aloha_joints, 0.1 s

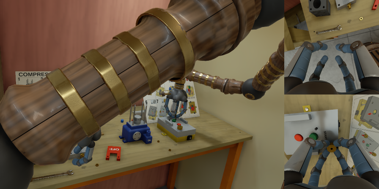R joints 56 45 -70 77 42 -93 72, 711 -442 86, 0 0 -100, 47 -88 0, 24, tips 0 -22 178, 22 -1 177, 1 22 178, -21 0 178. L joints 87 63 -119 132 -152 79 -19, 531 346 164, 40 10 -91, 27 -96 2, 43, tips 0 31 178, 31 0 179, 0 -31 179, -31 0 179. Torso joints 619. Camera -85 634 601, 69 -66 -29, -66 -74 11
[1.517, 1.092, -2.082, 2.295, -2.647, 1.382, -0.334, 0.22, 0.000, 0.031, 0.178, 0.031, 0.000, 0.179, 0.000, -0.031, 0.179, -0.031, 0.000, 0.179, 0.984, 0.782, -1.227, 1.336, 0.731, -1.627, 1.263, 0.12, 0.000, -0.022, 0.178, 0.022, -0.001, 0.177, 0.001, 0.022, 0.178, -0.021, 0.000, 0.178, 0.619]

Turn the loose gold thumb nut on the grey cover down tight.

[1.517, 1.092, -2.083, 2.296, -2.647, 1.382, -0.334, 0.22, 0.000, 0.031, 0.179, 0.032, 0.000, 0.179, 0.000, -0.032, 0.179, -0.031, 0.000, 0.179, 0.951, 0.725, -1.123, 1.341, 0.646, -1.670, 1.668, 0.04, 0.000, -0.010, 0.171, 0.006, 0.003, 0.168, -0.003, 0.005, 0.168, -0.005, -0.004, 0.169, 0.619]
